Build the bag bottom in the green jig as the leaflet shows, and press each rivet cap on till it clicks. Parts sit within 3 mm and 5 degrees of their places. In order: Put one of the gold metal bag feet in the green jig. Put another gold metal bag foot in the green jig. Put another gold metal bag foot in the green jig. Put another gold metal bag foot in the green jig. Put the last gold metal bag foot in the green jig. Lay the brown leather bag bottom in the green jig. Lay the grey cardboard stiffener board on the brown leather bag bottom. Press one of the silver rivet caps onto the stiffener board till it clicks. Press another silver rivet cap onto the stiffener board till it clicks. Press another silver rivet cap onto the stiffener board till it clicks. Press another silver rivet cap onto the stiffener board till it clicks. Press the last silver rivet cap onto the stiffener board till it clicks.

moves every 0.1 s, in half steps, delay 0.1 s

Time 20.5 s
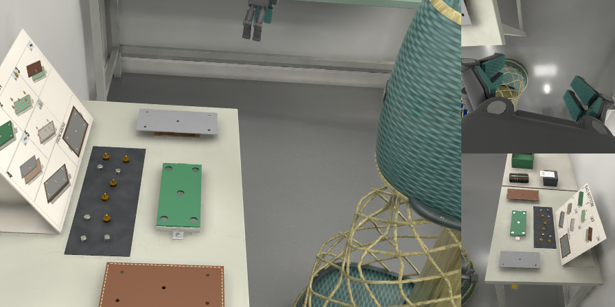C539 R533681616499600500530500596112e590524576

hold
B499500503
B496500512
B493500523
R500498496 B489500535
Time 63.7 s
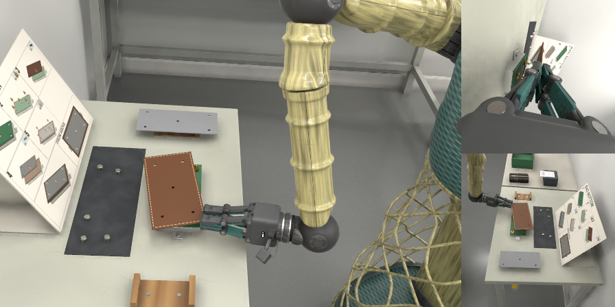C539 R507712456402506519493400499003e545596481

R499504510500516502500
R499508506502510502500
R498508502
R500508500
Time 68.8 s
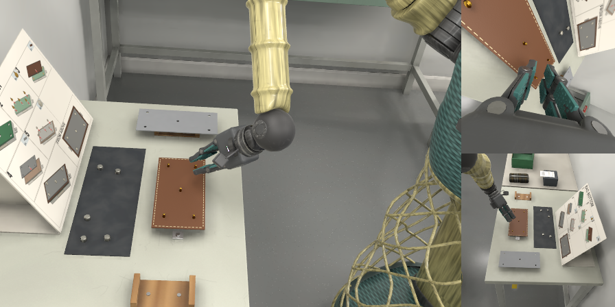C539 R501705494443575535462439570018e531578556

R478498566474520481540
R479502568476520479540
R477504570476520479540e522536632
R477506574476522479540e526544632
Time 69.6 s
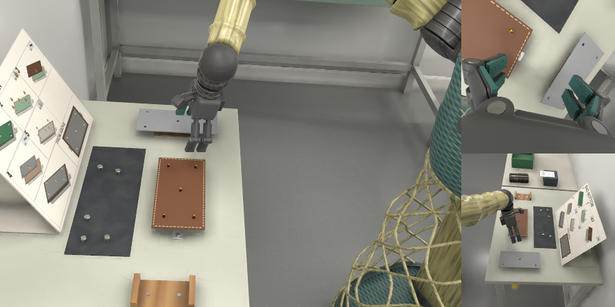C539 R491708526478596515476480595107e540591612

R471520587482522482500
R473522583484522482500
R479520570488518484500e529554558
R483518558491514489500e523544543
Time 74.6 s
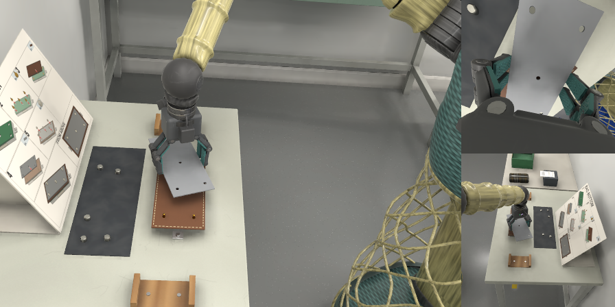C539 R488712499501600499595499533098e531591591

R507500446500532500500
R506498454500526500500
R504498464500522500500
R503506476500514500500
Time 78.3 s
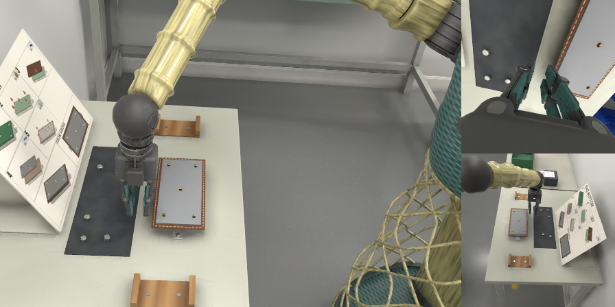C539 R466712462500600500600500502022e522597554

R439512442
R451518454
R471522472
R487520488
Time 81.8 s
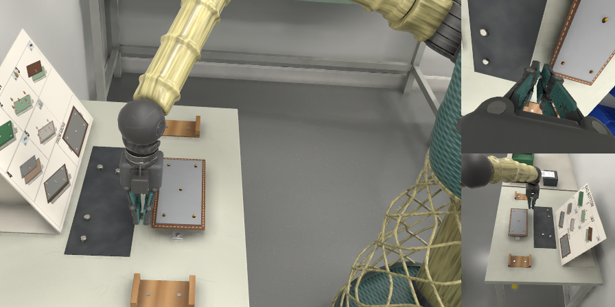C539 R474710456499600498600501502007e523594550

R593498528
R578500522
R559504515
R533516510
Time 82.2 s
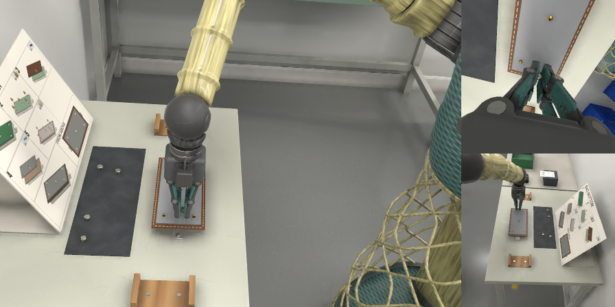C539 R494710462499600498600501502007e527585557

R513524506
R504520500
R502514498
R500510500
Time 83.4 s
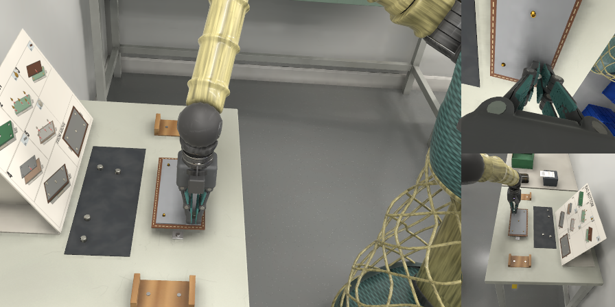C539 R498715463500600498600501502007e526587557

R500528500
R500530500
hold
hold
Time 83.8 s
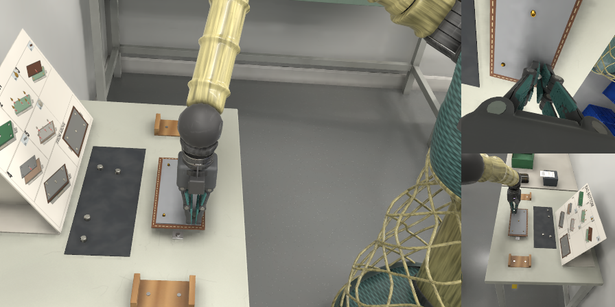C539 R498716463499600498600501502007e526587556

hold
R502518500
R500510500
R500502500
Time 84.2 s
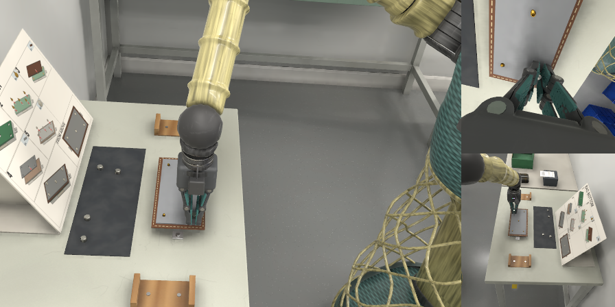C539 R498716463499600499600501502007e526587556

R500498500500500498515
R502496500
hold
hold
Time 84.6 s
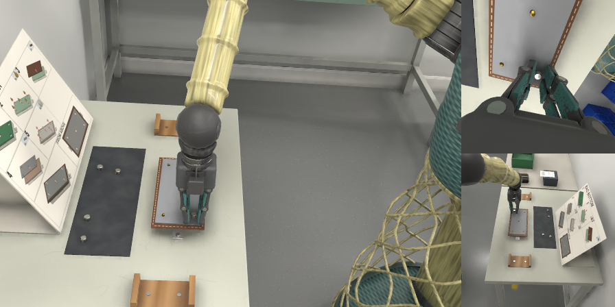C539 R498716463501600499600499502023e526587557

R500498500
R500488500
R498478498
R486474496
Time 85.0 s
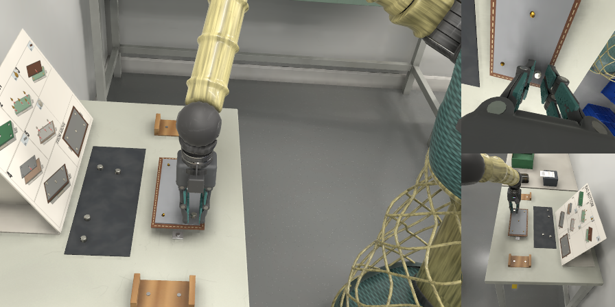C539 R498714463501600499600500502022e526587557

R473480493
R455490486
R438500482
R422504478
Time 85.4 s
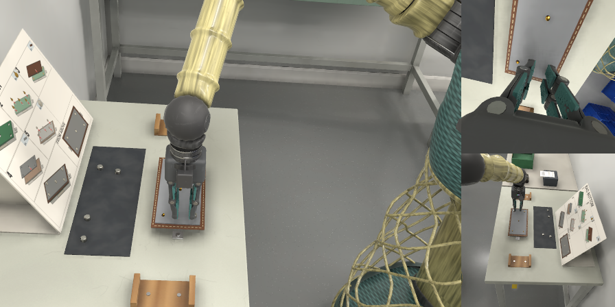C539 R491710461501600499600499502022e526587557

R412506477e486532464
R406504474500500502500e487534458
R407502472
R406504474
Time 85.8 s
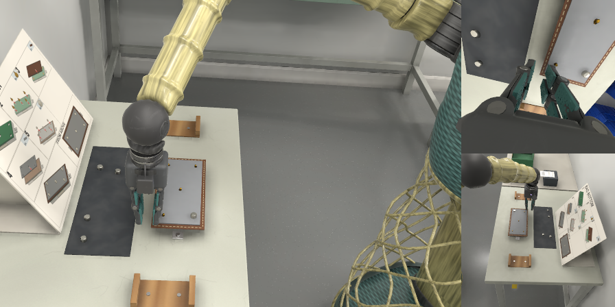C539 R471711456501600499600499502022e523595550

R406506474
R408508474
R414510475
R426514479
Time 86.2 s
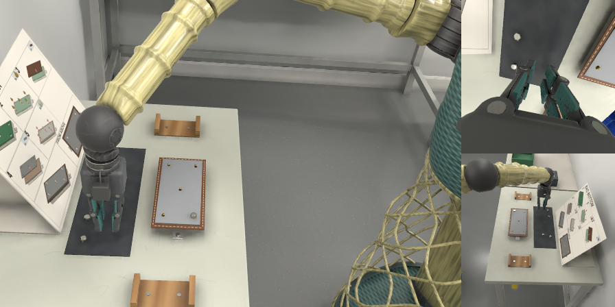C539 R451713451501600499600499502022e520607540

R446520483
R467522490
R484518496
R494510499
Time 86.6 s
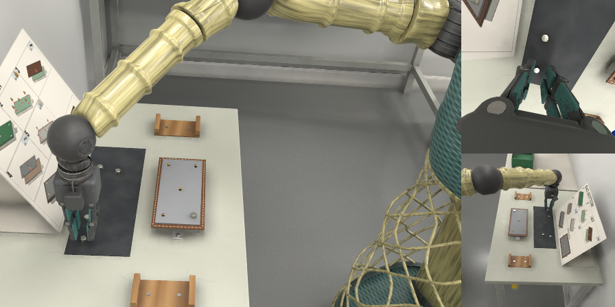C539 R441717448501600499600499502022e519617530

hold
hold
hold
R502510500
R502518500
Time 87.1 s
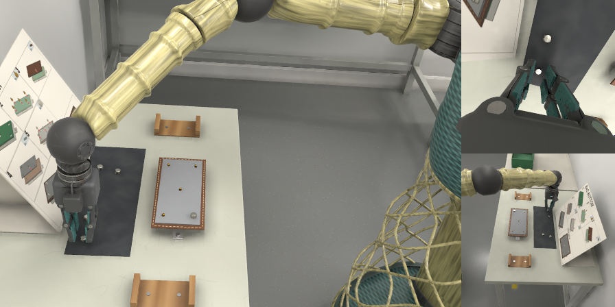C539 R440718448500600499600500502022e519619530

R502522498
R502520498
R502512500
hold
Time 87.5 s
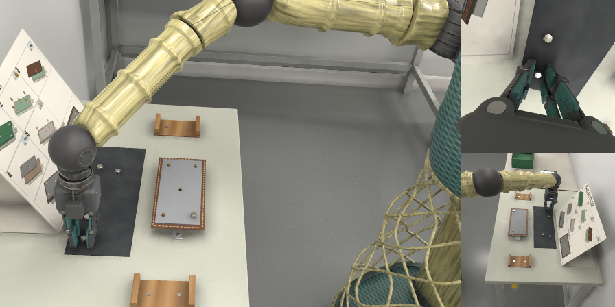C539 R441722448500600499600500502022e519621529

hold
R500500498500500502478
R500500498
hold
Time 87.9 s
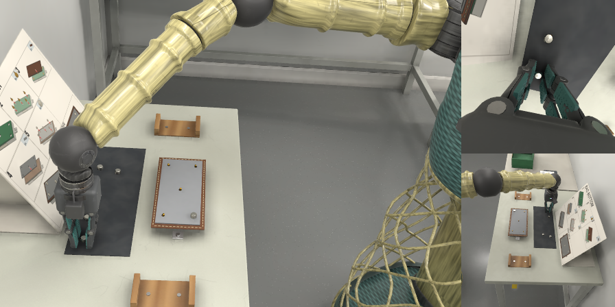C539 R441723448499600499600501502011e519621529

hold
R502492500
R500480500
R502464500
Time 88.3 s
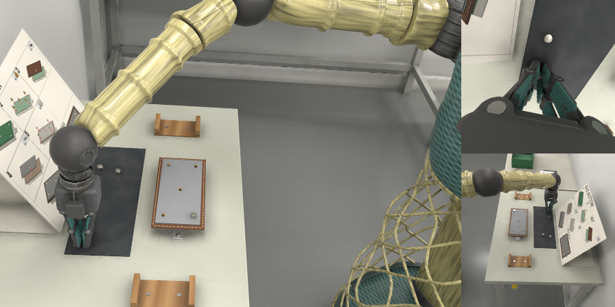C539 R441722448499600499600501502008e519621529

R504450500e503466504
R515448506
R533460512
R554478519
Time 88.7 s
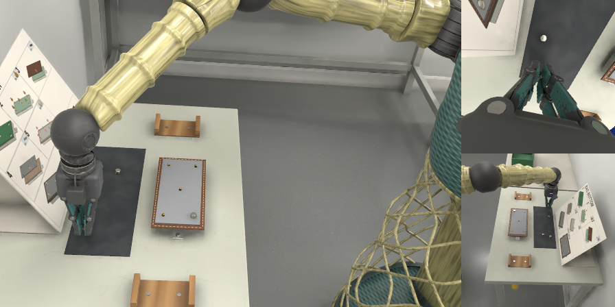C539 R443712449499600498600501502008e520614532

R573490525500500498500
R587496533
R597496534e513444558
R597496534
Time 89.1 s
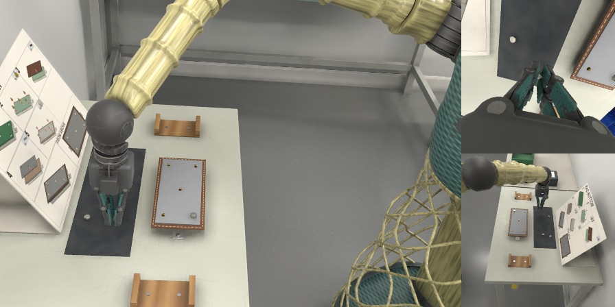C539 R459710455499600498600501502008e521603544

R593498534
R579500528
R560502522
R539510513
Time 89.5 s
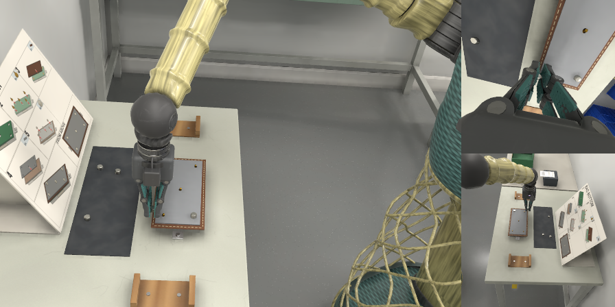C539 R478710461499600498600501502008e524592555

R521520507
R508522503
R502518500
R500512498
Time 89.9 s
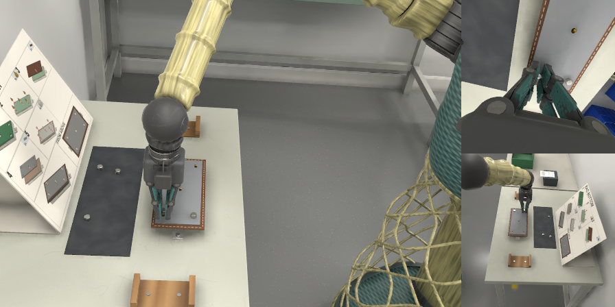C539 R481714463500600499600500502008e524592556

R500510498
R500506500
hold
R500504500
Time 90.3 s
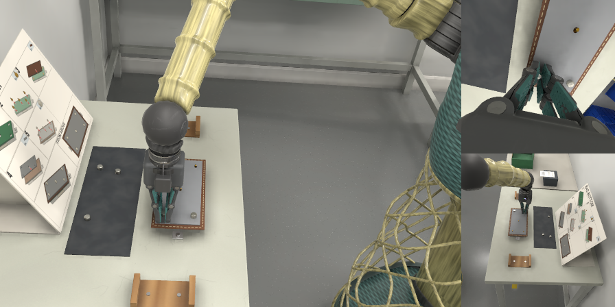C539 R481715463500600499600500502008e524593556

hold
hold
R500508500
R500514500
R502518500
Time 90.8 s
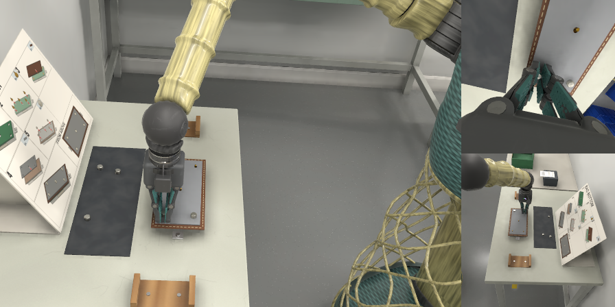C539 R481715463500600499600500502008e524593556

R500522500
R500526500
R500530500
R500530500
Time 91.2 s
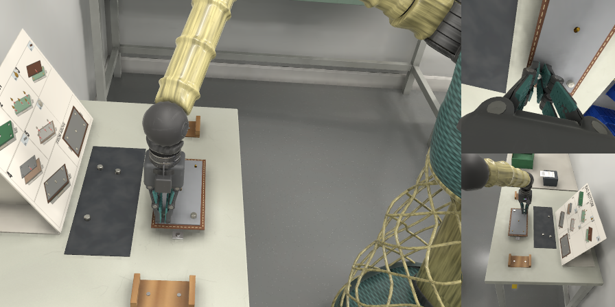C539 R482716463499600499600501502008e524594555

hold
hold
hold
R500518500
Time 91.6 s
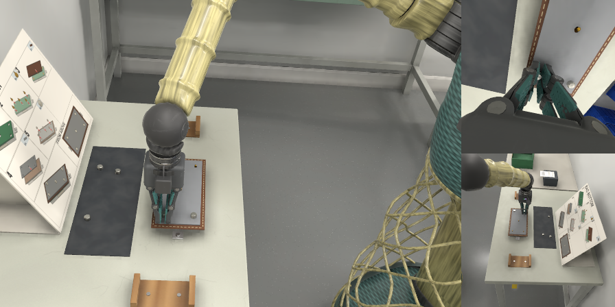C539 R482716463499600499600501502008e524594555

R500510500
R500502500
R500498500500500500515
R500496500
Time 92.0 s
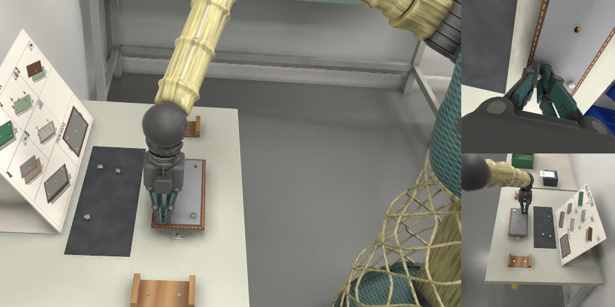C539 R481716463500600499600500502008e524594556

hold
hold
R500498500
R500488500
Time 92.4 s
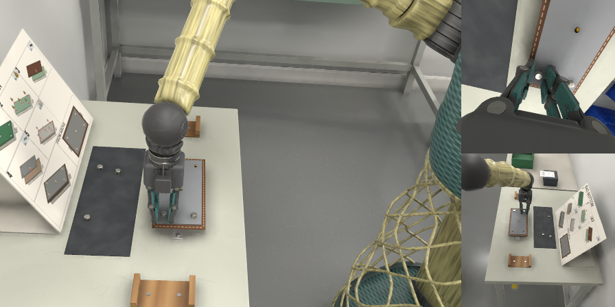C539 R481716463500600499600500502023e524593556

R498476500
R486474498
R470482500e500498496
R448494500
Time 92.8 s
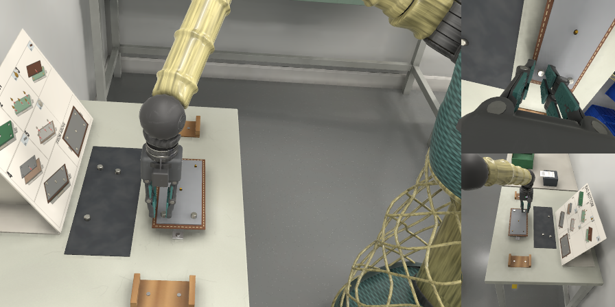C539 R479711463500600499600500502023e524592557

R428502499
R413506501
R403506502
R401508502
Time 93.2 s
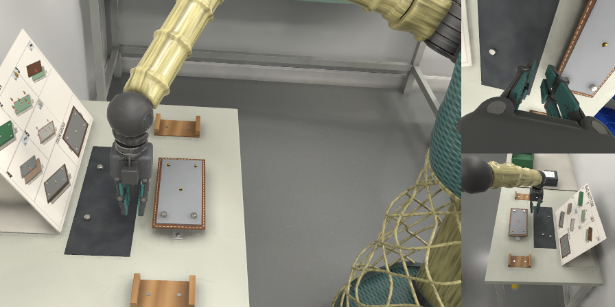C539 R463711463500600499600500502023e522598554

R403510500
R418516498
R438520498
R462522499
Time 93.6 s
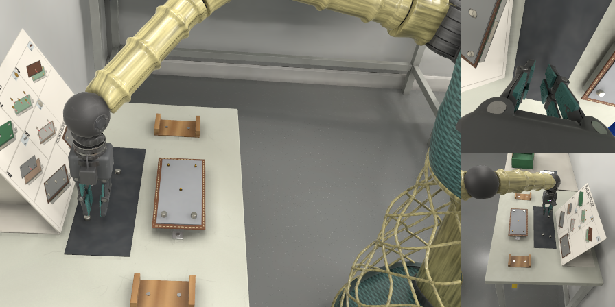C539 R443714463501600499600499502023e519609546

R482520500
R496512500
R500504500
hold
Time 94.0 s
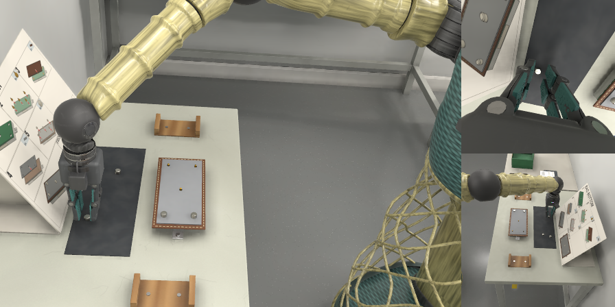C539 R440718464500600499600500502023e518615543

hold
R500508500
R500518500
R500522500
R500518500
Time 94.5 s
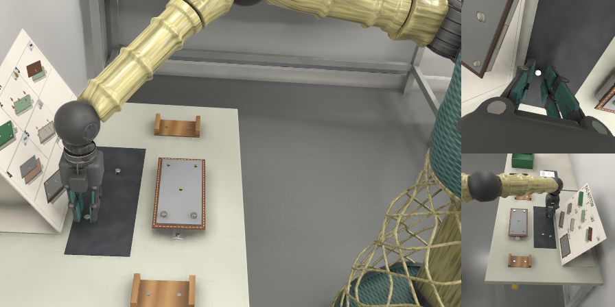C539 R439720464500600499600500502023e518616543

R502510500
R502504498
hold
R500500500500500500477
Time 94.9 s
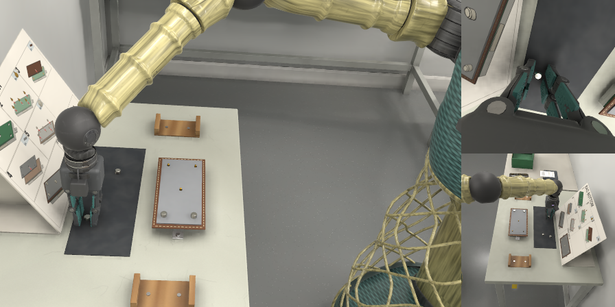C539 R439723464500600499600500502023e518617542

hold
hold
hold
R502498498
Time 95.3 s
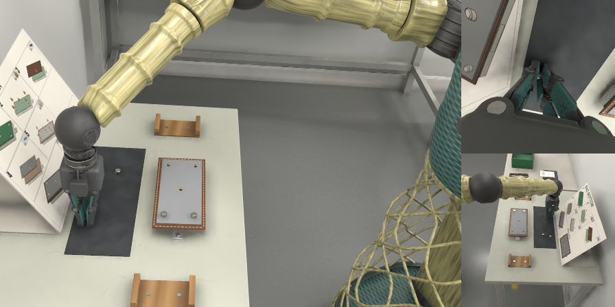C539 R439723464500600499600500502008e518617542

R502486498
R502472500e502480500
R502456500e505470505
R506446503e508462513
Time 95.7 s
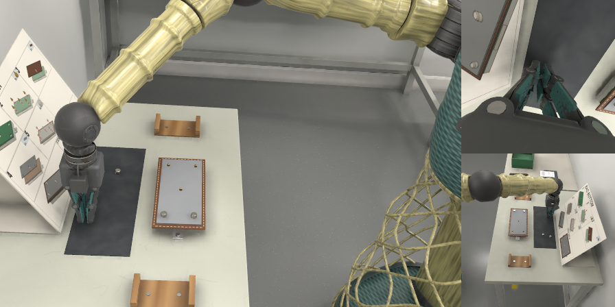C539 R440719464500600499600500502008e518615543

R523454509
R540468515
R561484526
R579494532
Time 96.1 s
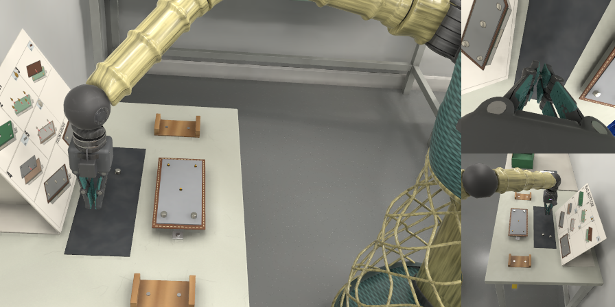C539 R446710466499600499600501502008e520607548

R592498538
R596496538
R596496538
R596498538e521458555
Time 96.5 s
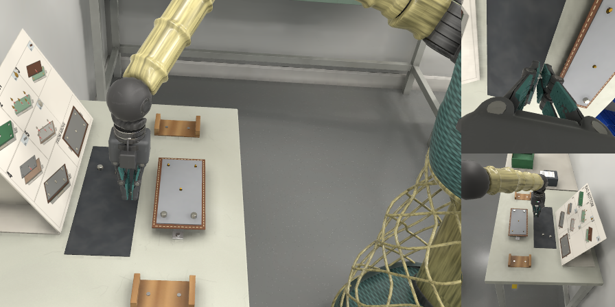C539 R465710474499600499600501502008e523597562

R590500537e522462549
R584498535e519470543
R569502527e516476534
R550506520
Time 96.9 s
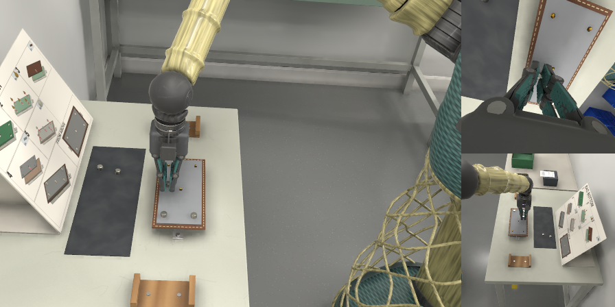C539 R484710482499600499600501502008e528588574

R529516510
R512522503
R504520500
R500514500
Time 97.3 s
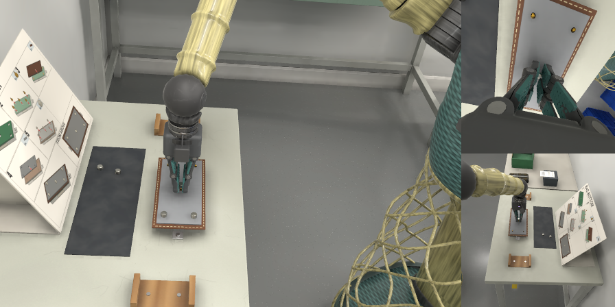C539 R489713484500600499600500502008e529587576

R500510500
R500508500
hold
R500504498
hold
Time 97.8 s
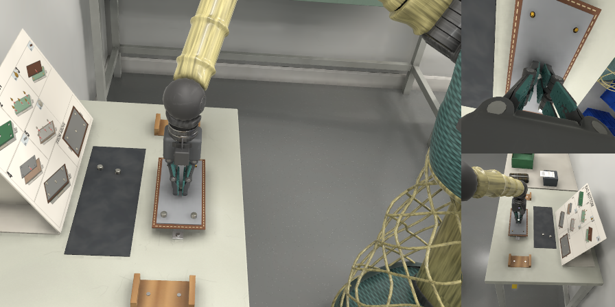C539 R489715484500600499600500502008e528588576

hold
R500508500
R500514500
R500518500
R500522500
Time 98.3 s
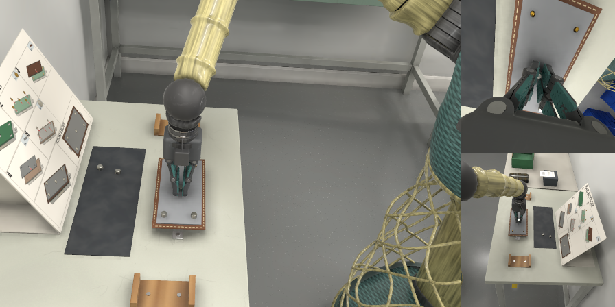C539 R489715484499600499600501502008e528589575

R500526500
R500530500
hold
hold
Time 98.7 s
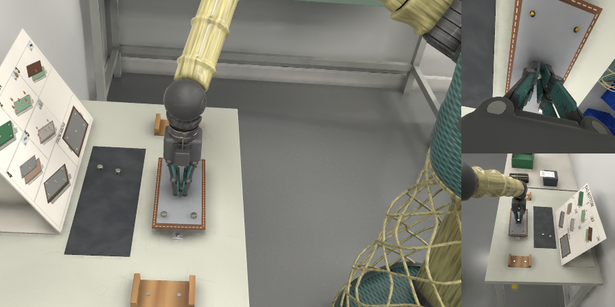C539 R489716484499600499600501502008e528589575

R500522500
R500514500
R500506500
R502500500500500500515
